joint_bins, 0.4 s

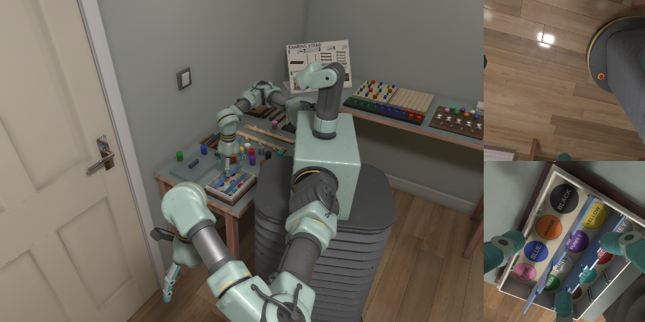R joints 77 58 -83 132 -136 112 62, 368 -256 77, 1 -2 -100, -90 44 -1, 76, tips 0 -48 147, 39 22 147, -39 22 147. L joints 133 82 -105 126 -121 138 -75, 306 403 266, 0 0 -100, 35 -94 0, 142, tips 0 82 147, 71 -41 147, -71 -41 147. Torso joints 335. Base. Camera 107 863 966, 15 -79 -60, -99 -17 -2

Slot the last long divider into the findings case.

131 125 129 119 132 128 120 194 128 125 128 131 130 128 125 130 128 128 128 128 128 128 128 128 255 128 128 128 128 128 128 128 128 128 128 128 128 128
